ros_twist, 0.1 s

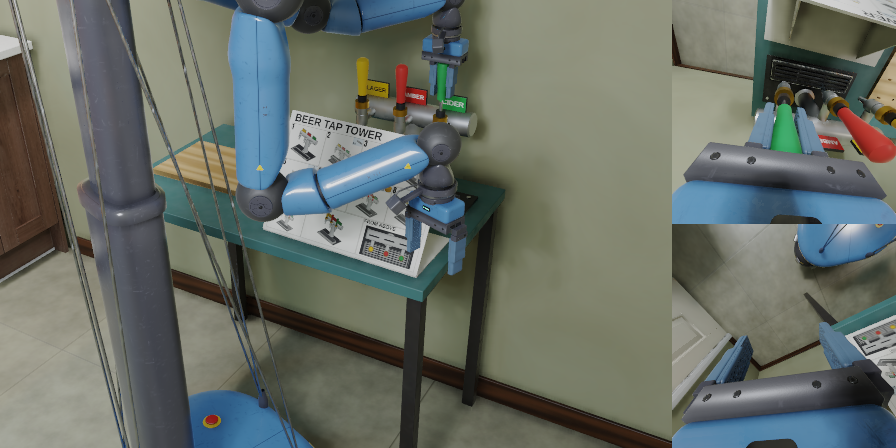R 290 -401 206, 1 -1 -100, 0 100 -1, 94. L 674 -52 334, -1 0 -100, -35 94 0, 29. Base. Camera -616 -1202 969, 55 66 -50, 76 -64 -1

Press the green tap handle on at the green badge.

right_twist: {linear: {x: 0.000, y: 0.000, z: 0.000}, angular: {x: 0.00, y: 0.00, z: 0.00}}
right_gripper: {position: 0.094}
left_twist: {linear: {x: 0.000, y: 0.000, z: 0.000}, angular: {x: 0.00, y: 0.00, z: 0.00}}
left_gripper: {position: 0.000}
cmd_vel: {linear: {x: 0.000, y: 0.000}, angular: {z: 0.00}}
